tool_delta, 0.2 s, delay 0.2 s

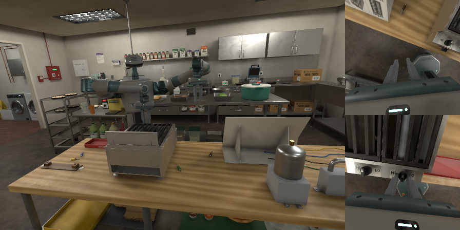R -210 388 1168, 0 100 -1, -98 0 19, 29. L 178 245 1241, 0 100 0, -95 0 -30, 29. Base. Camera 553, -2 27 96, 100 6 0

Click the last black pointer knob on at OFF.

R500501478500500500500 L500500500500500500500 B500500500
